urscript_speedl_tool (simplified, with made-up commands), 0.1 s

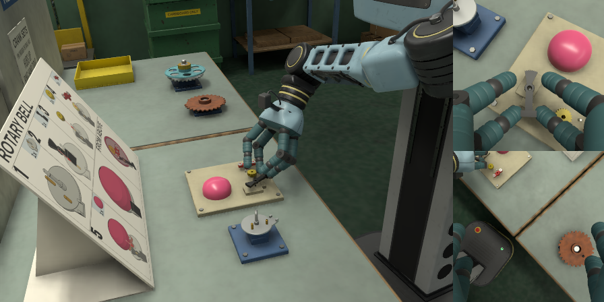R 28 144 1012, -21 90 -38, -88 0 48, 112, tips 19 -66 131, 19 66 131, -19 66 131, -19 -66 131. L 42 424 693, -46 77 -44, -70 0 72, 22, tips 19 19 131, 19 -19 131, -19 -13 130, -19 14 130. Base. Camera 480, -3 48 87, 100 6 0

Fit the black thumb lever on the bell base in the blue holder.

right: speedl(in_tool([0.000, 0.000, 0.000, 0.00, 0.00, 0.00]), a=5)
right: rq_move(0)
right: set_thumb([0.000, 0.000, 0.000])
right: set_index([0.000, 0.000, 0.000])
right: set_middle([0.000, 0.000, 0.000])
right: set_ring([0.000, 0.000, 0.000])
left: speedl(in_tool([0.099, -0.054, -0.039, 0.00, 0.00, 0.00]), a=5)
left: rq_move(206)
left: set_thumb([0.000, 0.000, 0.000])
left: set_index([0.000, 0.000, 0.000])
left: set_middle([0.000, 0.000, 0.000])
left: set_ring([0.000, 0.000, 0.000])
set_base([0.000, 0.000, 0.00])
